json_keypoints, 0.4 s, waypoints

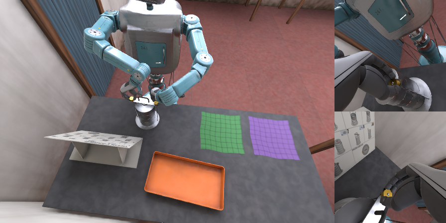R 485 -65 236, 1 10 -99, -5 -99 -10, 20, tips 16 30 124, 21 64 125, 4 66 125. L 493 86 237, -1 -10 -100, 77 63 -7, 20, tips 16 -30 124, 20 -63 125, 4 -65 125. Base. Camera 988 185 965, -51 -4 -86, -10 99 2
{"right": {"points": [484.2, -77.6, 355.8, 486.0, -45.4, 238.5, 484.0, -84.8, 234.4], "thumb": [16.1, 30.1, 124.0], "index": [20.7, 64.0, 124.6], "middle": [4.1, 65.5, 125.4]}, "left": {"points": [494.1, 97.7, 356.0, 508.5, 98.3, 235.2, 477.9, 73.4, 237.9], "thumb": [15.8, -29.7, 123.6], "index": [20.3, -63.1, 125.1], "middle": [4.2, -65.4, 125.5]}, "base": [0.0, 0.0, 0.000]}

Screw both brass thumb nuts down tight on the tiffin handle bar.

{"right": {"points": [485.4, -77.3, 374.8, 475.1, -40.8, 258.0, 496.6, -88.2, 253.0], "thumb": [15.5, 22.5, 123.9], "index": [20.7, 69.9, 124.4], "middle": [4.1, 70.8, 124.9]}, "left": {"points": [494.6, 96.9, 375.0, 504.0, 108.8, 253.2, 483.4, 61.7, 257.9], "thumb": [15.8, -23.3, 124.0], "index": [20.5, -70.3, 125.5], "middle": [4.1, -71.1, 125.5]}, "base": [0.1, 0.0, 0.000]}
